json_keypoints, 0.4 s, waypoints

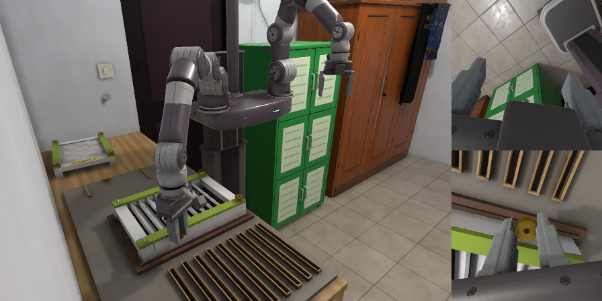R 420 -546 100, 1 0 -100, 46 -89 1, 26. L 327 209 354, 0 0 -100, -71 -70 0, 94. Base. Camera 982 -780 592, -75 53 -39, 58 81 -2
{"right": {"points": [419.4, -545.6, 220.2, 409.6, -525.9, 100.1, 430.7, -566.5, 100.4]}, "left": {"points": [327.4, 209.6, 473.8, 286.7, 169.3, 353.9, 367.7, 249.5, 353.7]}, "base": [0.0, 0.0, 0.000]}

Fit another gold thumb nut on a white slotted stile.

{"right": {"points": [411.6, -561.5, 269.5, 402.1, -558.3, 149.5, 421.3, -564.0, 149.5]}, "left": {"points": [327.5, 209.4, 473.8, 287.0, 168.9, 354.0, 368.0, 249.2, 353.7]}, "base": [-0.2, 0.0, 0.000]}
